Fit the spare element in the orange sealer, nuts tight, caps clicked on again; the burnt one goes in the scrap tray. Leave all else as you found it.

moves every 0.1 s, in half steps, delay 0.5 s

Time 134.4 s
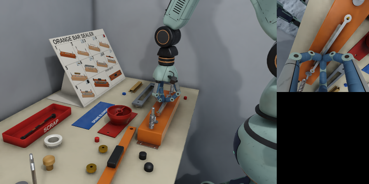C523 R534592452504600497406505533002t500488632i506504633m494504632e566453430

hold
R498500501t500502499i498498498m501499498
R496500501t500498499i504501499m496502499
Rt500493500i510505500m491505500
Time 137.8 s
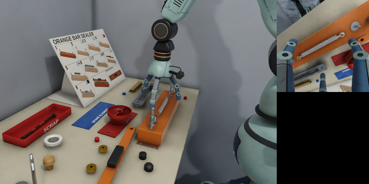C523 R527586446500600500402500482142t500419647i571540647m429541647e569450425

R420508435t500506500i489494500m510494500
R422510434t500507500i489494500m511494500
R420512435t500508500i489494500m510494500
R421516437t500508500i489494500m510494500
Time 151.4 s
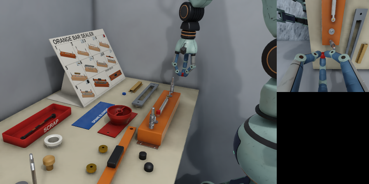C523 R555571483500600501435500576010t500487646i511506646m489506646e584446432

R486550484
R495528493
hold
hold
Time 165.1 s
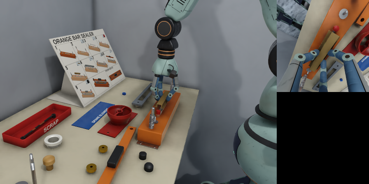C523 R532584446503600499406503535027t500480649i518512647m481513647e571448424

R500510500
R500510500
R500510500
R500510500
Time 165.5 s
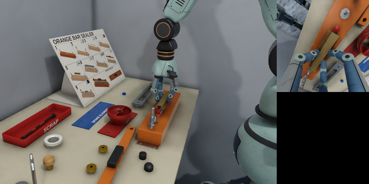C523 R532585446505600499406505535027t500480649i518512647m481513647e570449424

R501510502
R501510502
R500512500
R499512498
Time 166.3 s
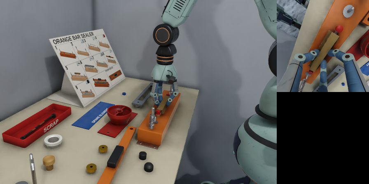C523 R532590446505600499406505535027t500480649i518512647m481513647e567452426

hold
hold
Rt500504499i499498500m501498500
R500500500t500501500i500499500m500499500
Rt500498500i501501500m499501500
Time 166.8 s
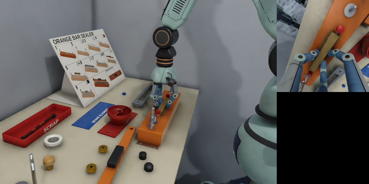C523 R532591446505600499406505535028t500480650i518513647m481513648e565453427

R500496500t500496500i503502500m497502500
R500474500t500492499i506503500m494503500
R499452504t500481497i516508499m484507499
R494448525t500477497i521510499m479510499
R484460552t500484498i515507500m486506499
R476480576500500500500i507503500
R473498592501498502500t500499500
R473512598
R474518596
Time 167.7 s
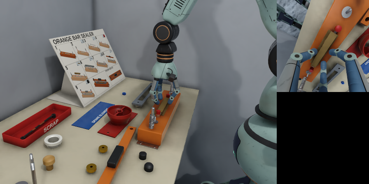C523 R532586446505600499406505535044t500470649i525516647m475517647e570450425

R474526596503500501500
R475530591503500503500
R474536590
R477540584
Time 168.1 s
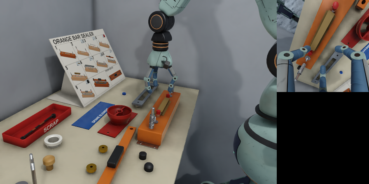C523 R528581462505600499406505534075t500454647i539523647m461523646e570451430

R482542564501498504500
R489538540
R496522518503500501500
R499508503
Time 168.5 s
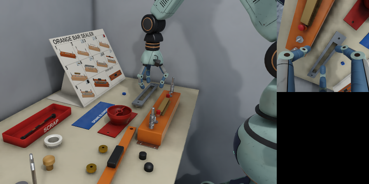C523 R522586483504600499406504534074t500455647i539523647m461523646e563461442

hold
R500500500
hold
hold
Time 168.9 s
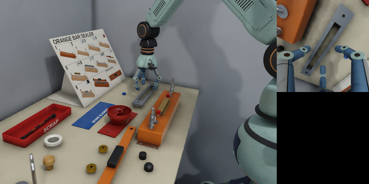C523 R517594497502600499406503533074t500455647i539523647m461523646e558471451

hold
R501514502
R501530504498502501500
R501534504
R501530502
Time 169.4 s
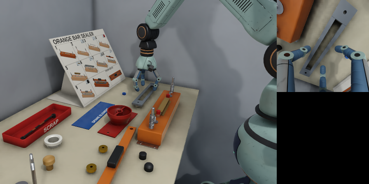C523 R517595498502600500406502533074t500455647i539523647m461523646e558472452

R500518500
hold
hold
hold
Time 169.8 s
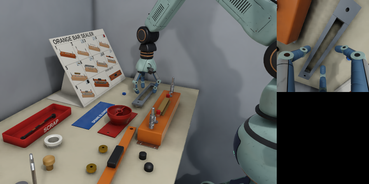C523 R517599498502600499406502534074t500455647i539523647m461523646e557474453

Rt500512500i490494500m510494500
hold
Rt500511500i490494500m510494500
Rt500503499i499498499m501498499
Rt500508497i494494497m506494497
R500500500t500513495i488490495m512491495
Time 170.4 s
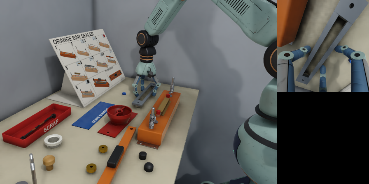C523 R517603498502600499406502534074t500455647i539523647m461523646e556477455

Rt500514496m511491496
Rt500517495i488489496m511489496
Rt500518495i492489497m508489497
Rt500516496i494488497m506489497
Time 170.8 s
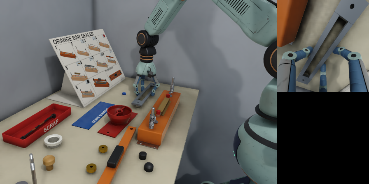C523 R517602498502600499406502534060t500461647i531520647m469520647e556476455

hold
Ri495487497m505488497
hold
R500496500i490491496m510491496
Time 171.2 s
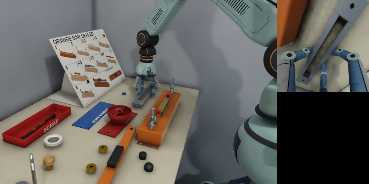C523 R517603498502600499406502534051t500462646i525518645m475518645e556477455

R500490500
R500482500
R500474500
R500470500i495491497m506490497
R500472500
R500480500
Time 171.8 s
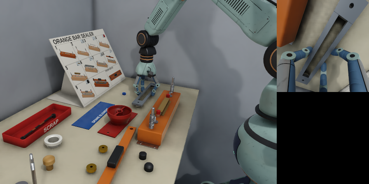C523 R517602498502600499406502534051t500461647i525517645m475517645e556476455

hold
Ri495490497m505490497
hold
R500498500
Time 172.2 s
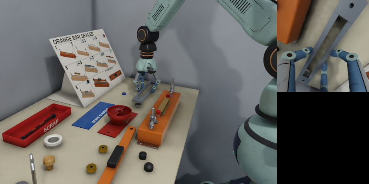C523 R517597498502600499406502534048t500461647i522518645m478518644e557473453

R497490486i496489497m504489497
R494474464
R493458439499500498500
R493446418
R496444408499500496500
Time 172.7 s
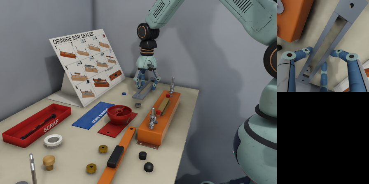C523 R517595498502600499406502534048t500461647i522518645m478518644e558472452

R499448405
R504454403
R514460400497498497500i496489497m503488497
R526474400
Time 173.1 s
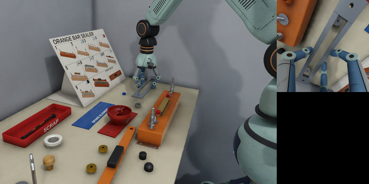C523 R517590491502600499406502534048t500461647i522517645m478517644e559467447

R541494405
R551512421497500499500i493492497m507492497
R555528445
R541540471
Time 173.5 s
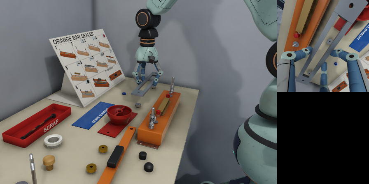C523 R516579470504600499406504534048t500461647i522517645m478517644e564456434

R518546490
R504536499
R500516500
Ri495490497
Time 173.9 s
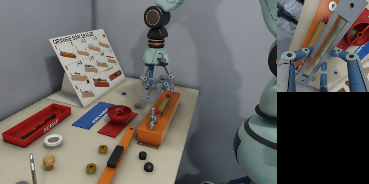C523 R525577450505600498406505533048t500461647i522517645m477517644e572448424

hold
hold
Ri494491497
hold
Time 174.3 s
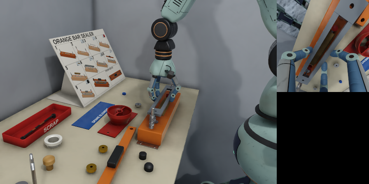C523 R530586446505600498406506533047t500461647i521518644m478518644e569450425

hold
R500500500
R501504502
R503508501
R503506501
R500504500
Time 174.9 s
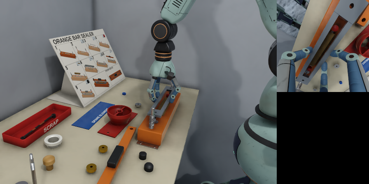C523 R530586446505600497406506533047t500461647i521518644m478518644e568450426

R500504500
R500506500
hold
R500504500
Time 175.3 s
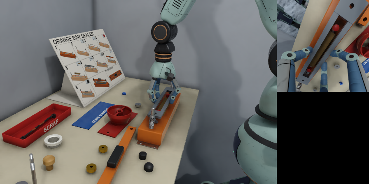C523 R531588446505600497406506533047t500461647i521518644m478518644e568451426

R500504500
R500504500
R500504500
R500504500
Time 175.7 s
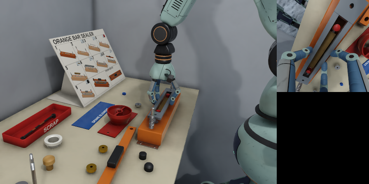C523 R531589447505600497406506533047t500461647i521518644m478518644e567452427

R500504500
R500504500
hold
R501504497
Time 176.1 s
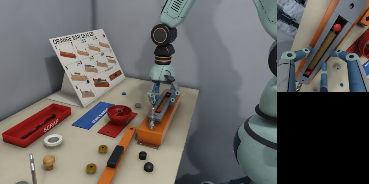C523 R531590447505600497406506533047t500461647i521518644m478518644e566452427

R501504497
R500504500
R500504500
hold
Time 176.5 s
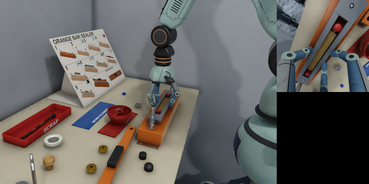C523 R531591447505600497406506533047t500461647i521518644m478518644e565453427

R500500500
hold
hold
hold
